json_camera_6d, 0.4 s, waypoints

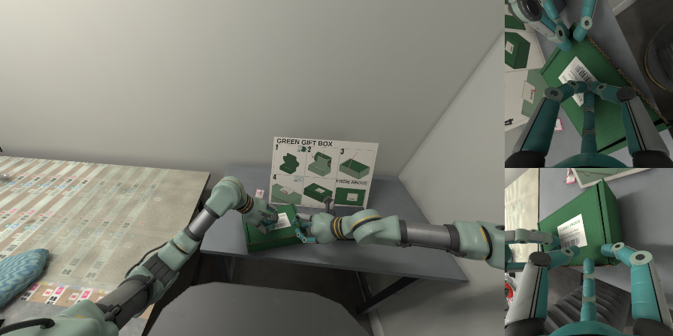R 164 212 650, -52 27 81, 60 79 12, 25, tips 0 -24 147, 26 15 146, -7 4 146. L 70 199 667, 59 54 60, -6 77 -64, 7, tips 0 11 147, 10 -6 147, -10 -6 147. Base. Head 6 41. Camera 681, 0 -75 -66
{"right": {"position": [0.164, 0.212, 0.650], "rotation": [0.612, -0.546, 0.572, 0.597, 0.793, 0.119], "gripper": 0.025, "thumb": [0.000, -0.024, 0.147], "index": [0.026, 0.015, 0.146], "middle": [-0.007, 0.004, 0.146]}, "left": {"position": [0.070, 0.199, 0.667], "rotation": [0.807, -0.339, -0.483, -0.060, 0.767, -0.639], "gripper": 0.007, "thumb": [0.000, 0.011, 0.147], "index": [0.010, -0.006, 0.147], "middle": [-0.010, -0.006, 0.147]}, "base": [0.000, 0.000, 0.000], "head": [0.100, 0.720]}

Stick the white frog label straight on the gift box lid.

{"right": {"position": [0.165, 0.210, 0.646], "rotation": [0.613, -0.537, 0.579, 0.594, 0.797, 0.110], "gripper": 0.047, "thumb": [0.000, -0.034, 0.147], "index": [0.031, 0.018, 0.147], "middle": [-0.030, 0.017, 0.147]}, "left": {"position": [0.069, 0.188, 0.657], "rotation": [0.810, -0.349, -0.471, -0.043, 0.766, -0.641], "gripper": 0.026, "thumb": [0.000, 0.023, 0.147], "index": [0.021, -0.012, 0.147], "middle": [-0.021, -0.012, 0.146]}, "base": [0.000, 0.000, 0.000], "head": [0.101, 0.720]}
